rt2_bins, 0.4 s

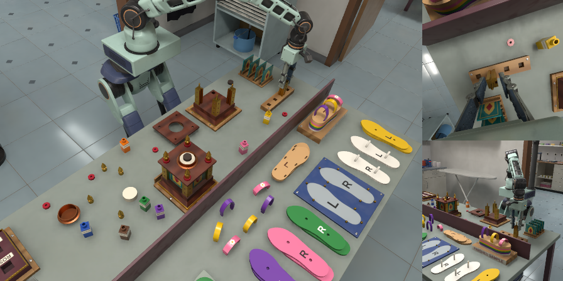R 546 381 879, 0 0 -100, 0 -100 0, 38. Base. Camera 1030 -713 1746, -41 52 -75, 73 68 6

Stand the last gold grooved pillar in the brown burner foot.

0 127 128 128 128 128 128 232 128 128 128
